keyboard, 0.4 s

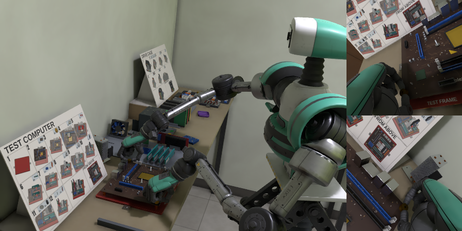R -113 715 1310, -3 100 -1, -100 -3 1, 2, tips 15 35 106, 19 60 108, 7 45 63, -10 43 56, -22 41 51. L 12 714 1036, -2 100 0, 100 2 3, 3, tips 18 -34 106, 18 -60 108, 6 -44 71, -10 -40 63, -21 -39 57. Base. Camera 1565, 3 35 94, 100 -10 0

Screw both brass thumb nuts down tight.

R> x2 L> a1 e31 x3 index -1 1 -1 middle 0 0 -4 ring 0 0 -4 little -1 -1 -3
